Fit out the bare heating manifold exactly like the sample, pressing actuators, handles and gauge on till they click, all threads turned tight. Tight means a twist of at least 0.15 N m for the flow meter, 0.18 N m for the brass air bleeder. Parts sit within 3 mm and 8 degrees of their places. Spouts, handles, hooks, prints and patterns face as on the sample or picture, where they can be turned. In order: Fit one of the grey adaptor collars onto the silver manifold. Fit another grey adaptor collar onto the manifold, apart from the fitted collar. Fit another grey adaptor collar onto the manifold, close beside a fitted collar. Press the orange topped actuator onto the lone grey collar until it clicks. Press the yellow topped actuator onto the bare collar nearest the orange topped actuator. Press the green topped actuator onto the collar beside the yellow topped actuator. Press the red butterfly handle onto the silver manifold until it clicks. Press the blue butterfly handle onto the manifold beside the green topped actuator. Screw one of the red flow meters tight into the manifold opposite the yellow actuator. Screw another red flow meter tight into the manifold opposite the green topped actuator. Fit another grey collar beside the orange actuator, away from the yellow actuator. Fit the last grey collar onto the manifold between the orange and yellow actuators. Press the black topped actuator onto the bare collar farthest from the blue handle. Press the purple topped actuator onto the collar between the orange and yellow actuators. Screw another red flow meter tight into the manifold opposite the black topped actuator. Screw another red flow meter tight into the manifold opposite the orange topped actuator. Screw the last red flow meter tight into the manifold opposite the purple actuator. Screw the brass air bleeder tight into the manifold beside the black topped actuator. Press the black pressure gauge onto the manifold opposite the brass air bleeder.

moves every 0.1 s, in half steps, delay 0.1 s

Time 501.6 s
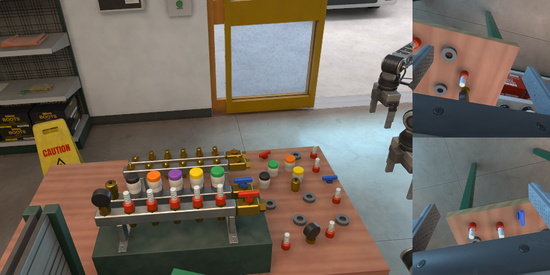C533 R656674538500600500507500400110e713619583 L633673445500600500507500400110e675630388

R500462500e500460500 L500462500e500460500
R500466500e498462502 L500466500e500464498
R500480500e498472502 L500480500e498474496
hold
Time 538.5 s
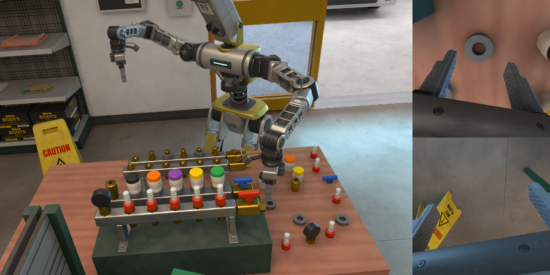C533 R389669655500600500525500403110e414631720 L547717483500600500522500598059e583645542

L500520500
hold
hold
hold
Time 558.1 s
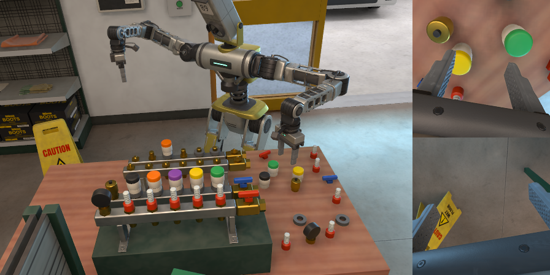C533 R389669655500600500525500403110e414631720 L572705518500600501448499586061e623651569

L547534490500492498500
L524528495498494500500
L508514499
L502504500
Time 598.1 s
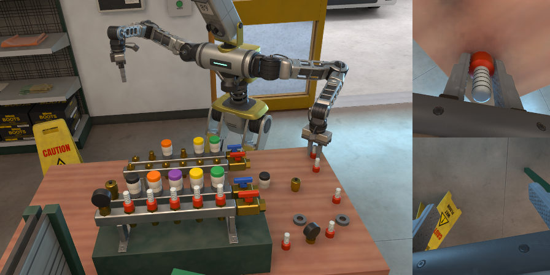C533 R389669655500600500525500403110e414631720 L604728554500600500425500566027e637659617

L500502500500500500490
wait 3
L498484500500496500500
L494462499500492500500
L476438499500482500500e499502492
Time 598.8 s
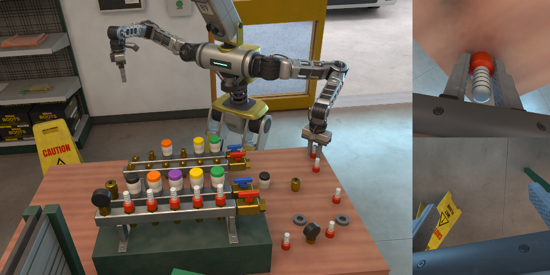C533 R389669655500600500525500403110e414631720 L604725554500600500423500564027e637658617

L455424495500474500500e499504474
L433430492500472500500e498500448
L416442492500470500500e496496428
L406456489500466500500e492492412
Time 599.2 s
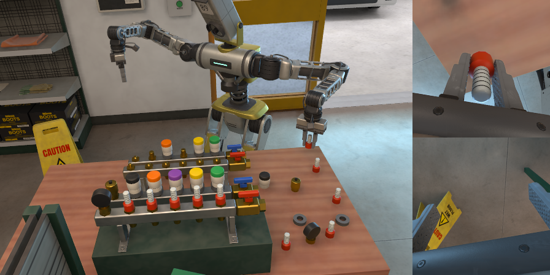C533 R389669655500600500525500403110e414631720 L593711553500600500413500549027e637659608

L400466488500466500500e484486399
L398476486500464500500e471482389
L397480484502464502500
L399482482500464502500
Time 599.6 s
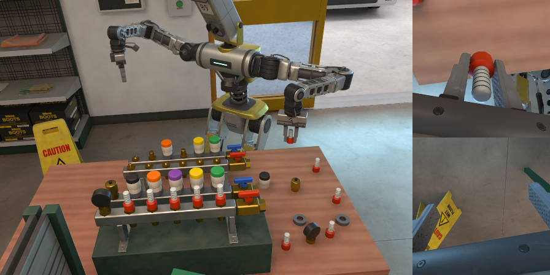C533 R389669655500600500525500403110e414631720 L571704550501600500403501525027e631655584

L399482480500462500500
L399484478500462500500
L400484473500464502500
L402482471500464502500
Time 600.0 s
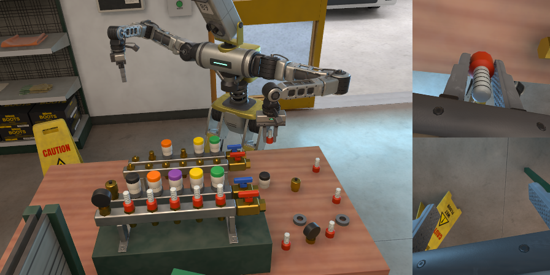C533 R389669655500600500525500403110e414631720 L549700545501600500400501499027e616647562

L404482469498462500500
L403484465498462500500
L405482463500464502500
L405482459500464502500
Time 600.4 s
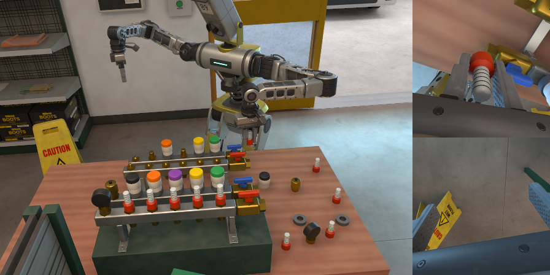C533 R389669655500600500525500403110e414631720 L529696537500600500404501471027e597642548

L406484457498464500500e407476467
L406484455498466500500e402478473
L408484452500468500500e405482481
L408486450500468502500
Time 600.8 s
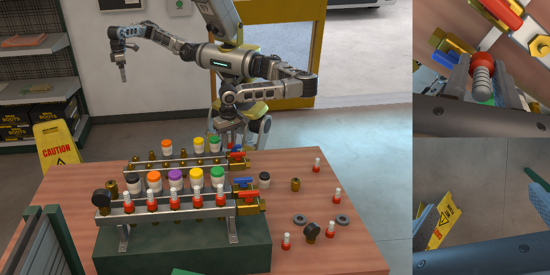C533 R389669655500600500525500403110e414631720 L508693528500600500415501447027e576638542

L410490450498468502500
L418498453498472500500
L431508458498478500500
L454516471498484500500
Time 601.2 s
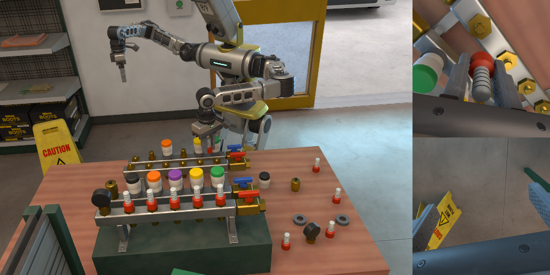C533 R389669655500600500525500403110e414631720 L490691518500600501429501430027e556637541

L476518485498482500500
L493512493500450500500
L498504496500414500500
L500500498500396500500
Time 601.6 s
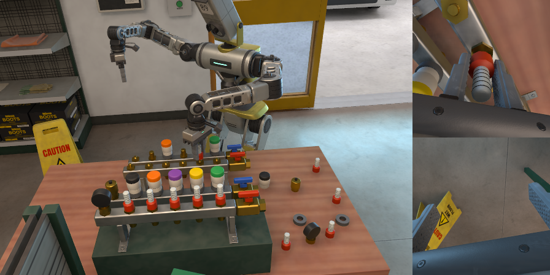C533 R389669655500600500525500403110e414631720 L485694514500600500452500412027e551639541

L502500500500400500500
L502500500500436500500
hold
hold
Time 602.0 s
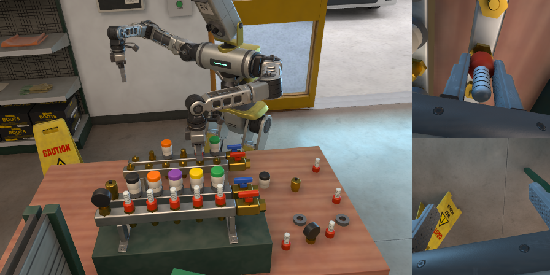C533 R389669655500600500525500403110e414631720 L485694514500600500508500400027e552638541

hold
L500504502500500500500
L500508502
L500510500
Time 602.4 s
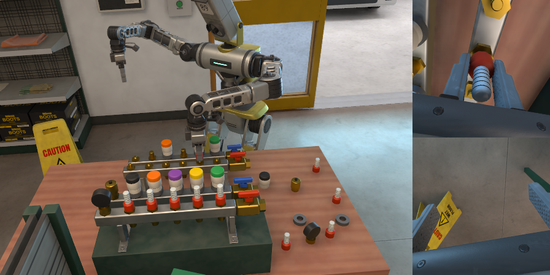C533 R389669655500600500525500403110e414631720 L485695514500600500508500400027e552638541

L500510498
L500510500
L500510500
L500508500
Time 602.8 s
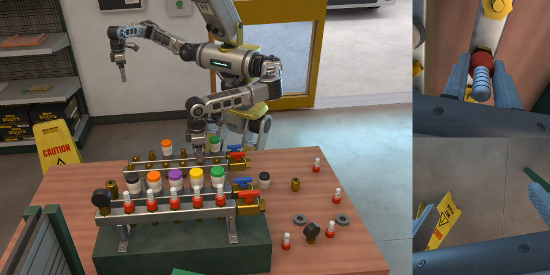C533 R389669655500600500525500403110e414631720 L485697514500600500508500400027e552639541

hold
hold
L500504500500544500500
L500504500500588500500
L500504500500604500500
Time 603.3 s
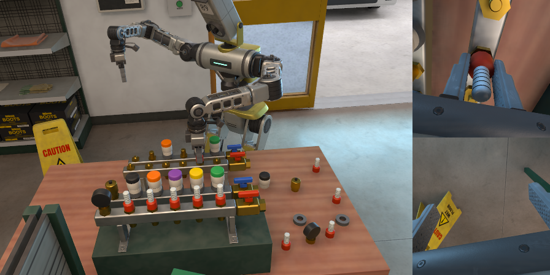C533 R389669655500600500525500403110e414631720 L485697514500600500487500401027e552640541

L500504500500606500500
L500504500500608500500e500500500
L500504500500608500500
L500504500500606500500
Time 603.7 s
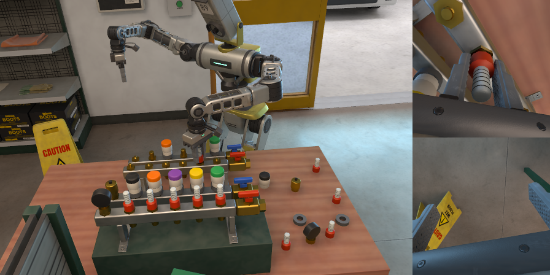C533 R389669655500600500525500403110e414631720 L485697514500600500421500439027e552640541

L500504500500606500500
L500502500500608500500
L500502500500608500500
L500502500500606500500
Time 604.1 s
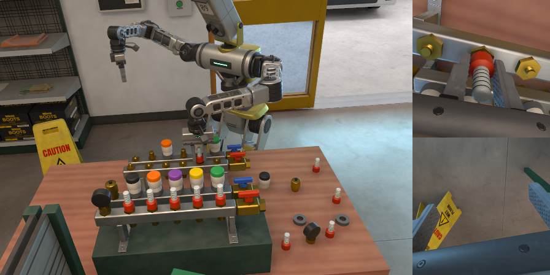C533 R389669655500600500525500403110e414631720 L485697514500600500401500513027e552642541

L500502500500606500500
L500502500500606500500
L500502500500606500500
L500502500500606500500
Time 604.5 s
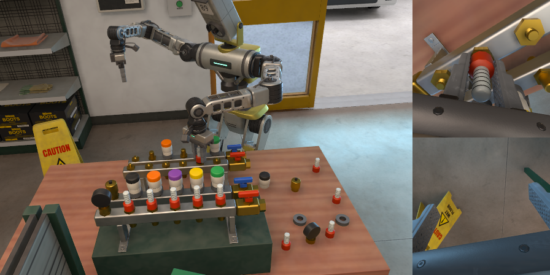C533 R389669655500600500525500403110e414631720 L485697514500600500439500580027e552643541

L500502500500606500500
L500502500500606500500e498494500
L498502500500606500500
L498502500500606500500
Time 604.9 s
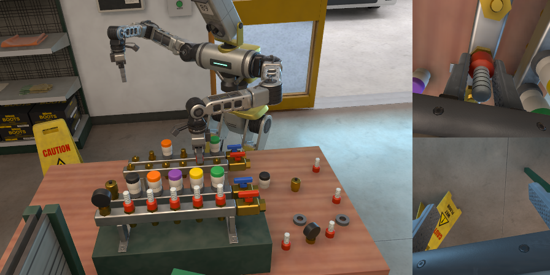C533 R389669655500600500525500403110e414631720 L485697514500600500514500599027e552642541

L498502500500606500500
L500502500500606500500
L500502500500606500500
L500500500500606500500
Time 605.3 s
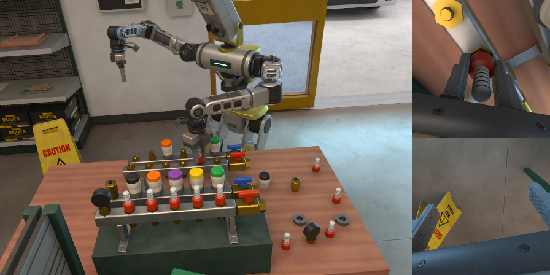C533 R389669655500600500525500403110e414631720 L485698514500600500580500560027e552643541

L498500500500606500500
L498500500500604500500
L500500500500604500500
L500500500500606500500
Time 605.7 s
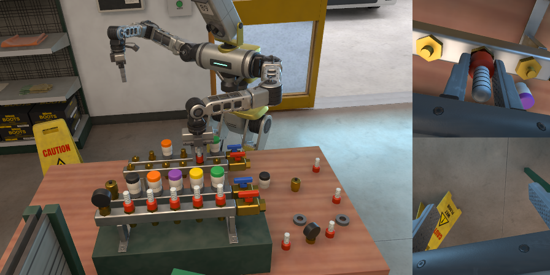C533 R389669655500600500525500403110e414631720 L485698514500600500599500487027e552644541

L500500500500606500500
L500500500500606500500
L500500500500598500500
L500500500500562500500
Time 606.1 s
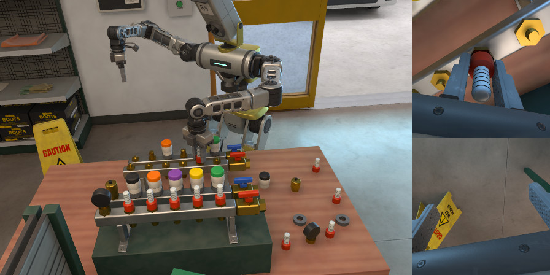C533 R389669655500600500525500403110e414631720 L485698514500600500561500421027e552645540

hold
L500500500500504500500
hold
hold
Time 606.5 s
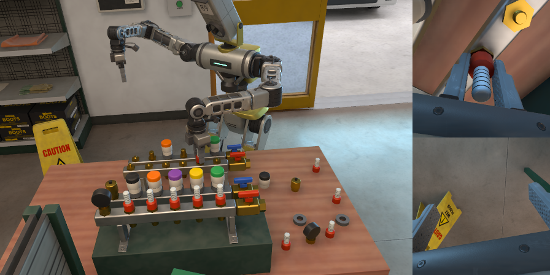C533 R389669655500600500525500403110e414631720 L485698514500600500545500411027e552645540

L500500500500500500510
L500500500500500500508
hold
hold
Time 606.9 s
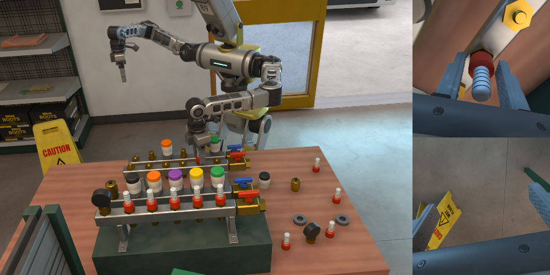C533 R389669655500600500525500403110e414631720 L485698514500600500545500411035e552645540

L500500500500492500500
L500500500500456500500
L500500500500416500500e498490500
L500500500500398500500
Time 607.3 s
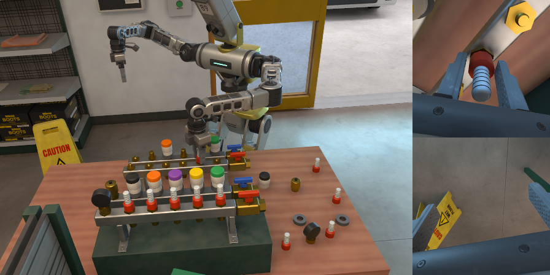C533 R389669655500600500525500403110e414631720 L485698514500600500564500423035e552644540

L500500500500394500500
L500500500500394500500
L500500500500394500500
L500500500500394500500
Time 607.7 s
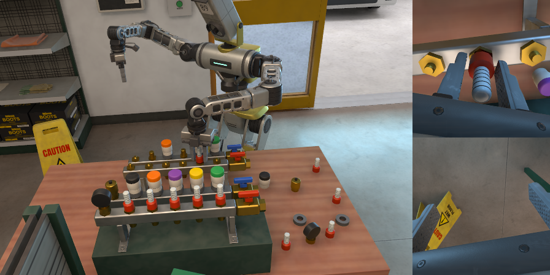C533 R389669655500600500525500403110e414631720 L485698514500600500600500490035e552644541

L500500500500394500500
L500500500500392500500
L500500500500392500500
L500500500500394500500
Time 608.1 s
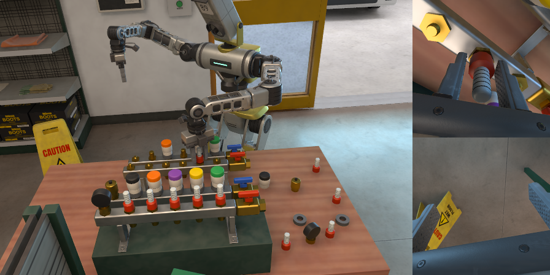C533 R389669655500600500525500403110e414631720 L485698514500600500576499565035e552644541

L500500500498394500500
L500500500498394500500
L500500500500394500500e498492500
L500500500500394500500
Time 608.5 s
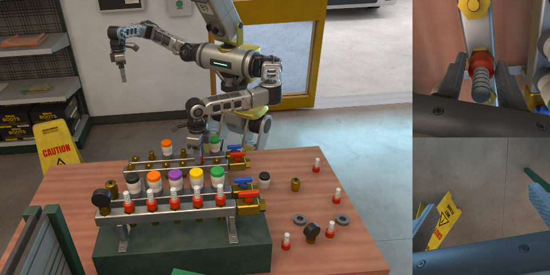C533 R389669655500600500525500403110e414631720 L485698514500600500508500600035e552643541

L500500500500394500500
L500500500500392500500
L500500500500392500500
L500500500500394500500
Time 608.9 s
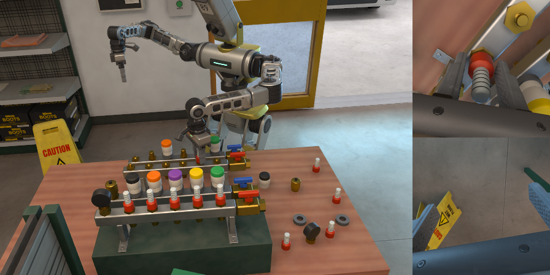C533 R389669655500600500525500403110e414631720 L485698514500600500434500575035e552642541

L500500500500394500500
L500500500500394500500
L500500500500394500500e502490502
L500500500500394500500
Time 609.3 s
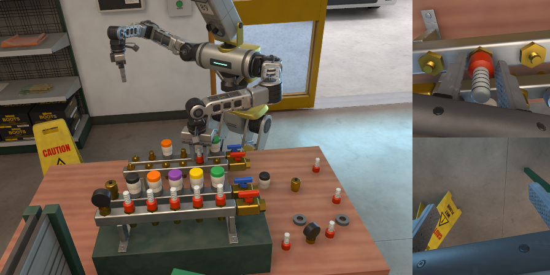C533 R389669655500600500525500403110e414631720 L485698514500600500400500507035e552641541

L500500500500394500500
L500500500500394500500
L500500500500392500500
L500500500500392500500
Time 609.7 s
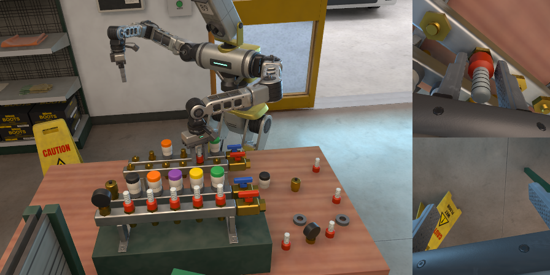C533 R389669655500600500525500403110e414631720 L485698514500600500425500434035e552641541

L500500500500394500500
L500500500500394500500
L500500500500400500500
L500500500500438500500
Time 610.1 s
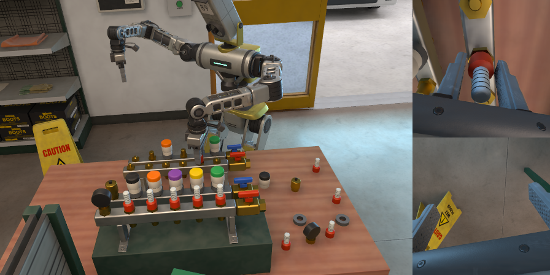C533 R389669655500600500525500403110e414631720 L485698514500600500503500400035e552640541

L500500500500478500500
hold
L500500500500500500464
hold
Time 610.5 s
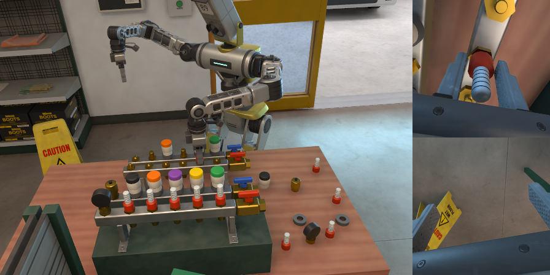C533 R389669655500600500525500403110e414631720 L485698514500600500513500401035e552640541

hold
hold
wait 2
L500500500500544500500
L500500500500588500500
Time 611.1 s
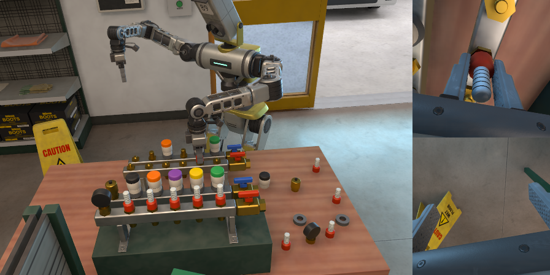C533 R389669655500600500525500403110e414631720 L485698514500600500509500400027e552640541

L500500500500606500500e498496500
L500500500500606500500
L500500500500606500500
L500500500500606500500
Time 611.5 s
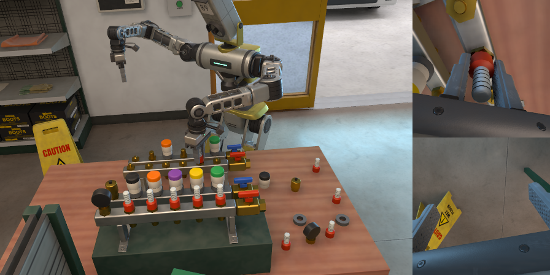C533 R389669655500600500525500403110e414631720 L485698514500600500437500422027e552640541

L500500500500606500500
L500500500500606500500
L500500500500608500500
L500500500500608500500
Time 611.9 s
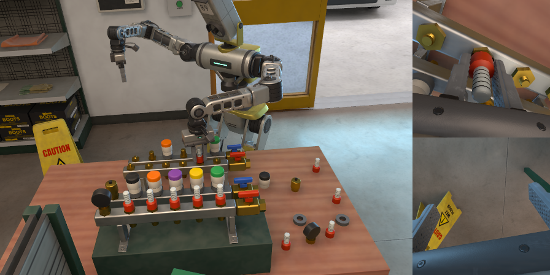C533 R389669655500600500525500403110e414631720 L485698514500600500400500490027e552641541

L500500500500606500500
L500500500500606500500
L500500500500606500500
L500498500500606500500
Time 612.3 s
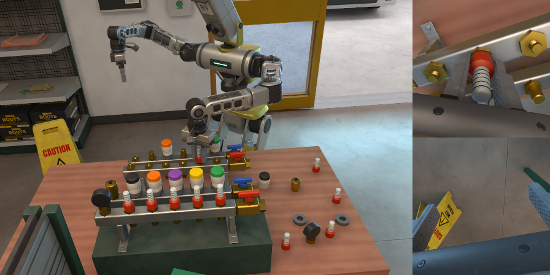C533 R389669655500600500525500403110e414631720 L485698514500600500423500564027e552643541

L500498500498606500500
L498498500500608500500
L498498500500608500500
L498498500500606502500e500496500
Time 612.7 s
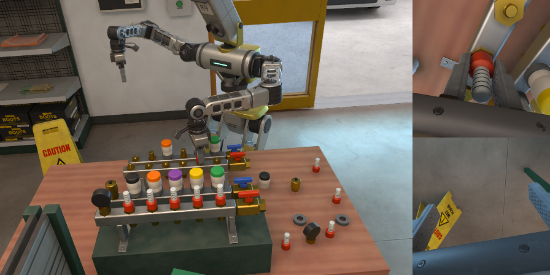C533 R389669655500600500525500403110e414631720 L485698514500600500492500600027e552644541

L500498500500606500500
L500498500500606500500
L498498500500608502500
L498498500500608502500
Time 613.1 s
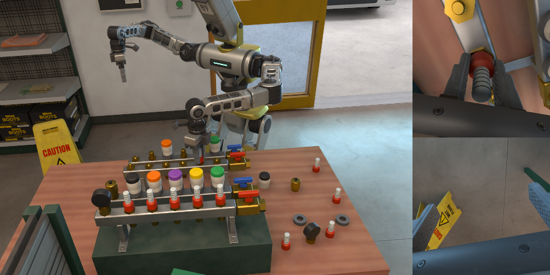C533 R389669655500600500525500403110e414631720 L485698514500600500572500569027e552644541

L498498500500606500500
L498498500500606502500
L500498500500606502500
L500496500500606500500
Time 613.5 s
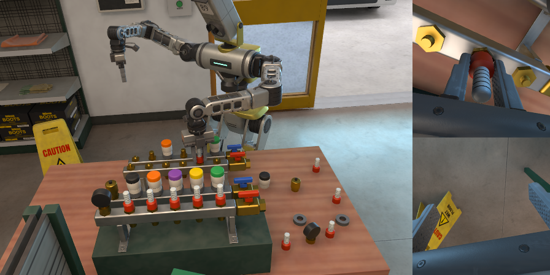C533 R389669655500600500525500403110e414631720 L485698514500600500600500507027e552644540

L500496500500606500500
L500496500500608502500
L500496500500608500500
L500496500500600500500
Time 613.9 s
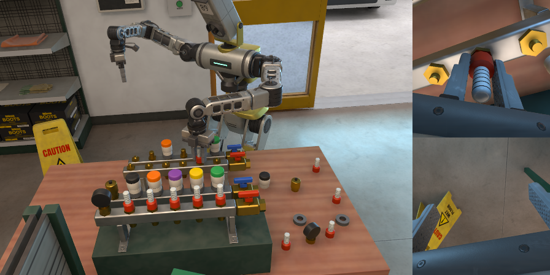C533 R389669655500600500525500403110e414631720 L485698514500600500575500434027e552645540

L500496500500562500500
L500496500500522500500
hold
hold
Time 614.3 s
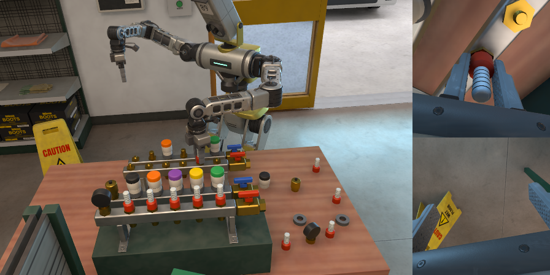C533 R389669655500600500525500403110e414631720 L485698514500600500545500411027e552645540

L500496500500500500510
L500496500500500500509
hold
hold
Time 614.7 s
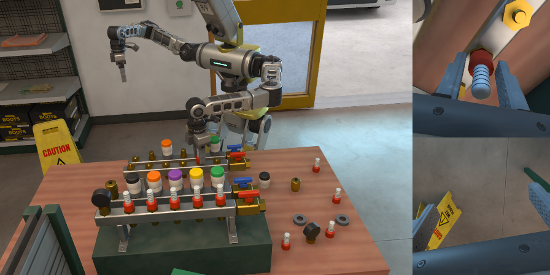C533 R389669655500600500525500403110e414631720 L485697514500600499545500411036e552645540

L500502502502476500500e498494500
L500502502502434500500
L500500500500404500500
L500500500500396500500
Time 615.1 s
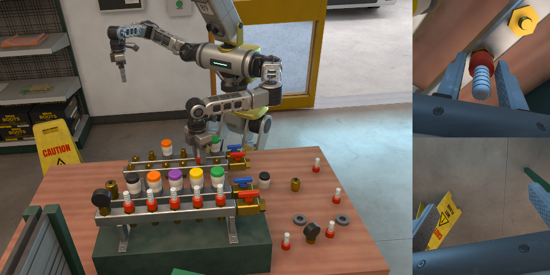C533 R389669655500600500525500403110e414631720 L485698514500600500571500429036e552644540

L500500500500394500500
L500500500500392500500
L500500500500394500500
L500500500500394500500
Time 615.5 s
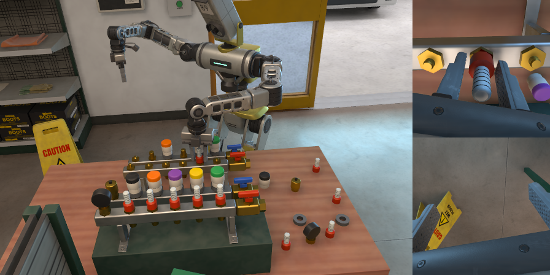C533 R389669655500600500525500403110e414631720 L485698514500600500600500501036e552644540

L500500500500394500500
L500500500500394500500e498492500
L500502500500394500500
L500500500500392500500
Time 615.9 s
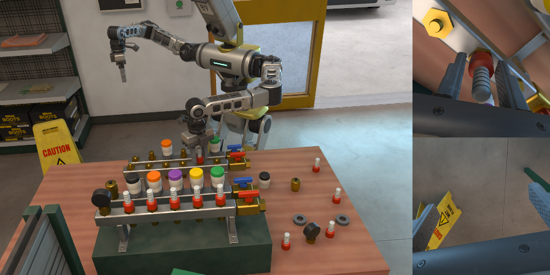C533 R389669655500600500525500403110e414631720 L485698514500600500570500571036e552643541

L500502500500392500500
L502500500500394500500
L500500500500394500500
L500500500500394500500
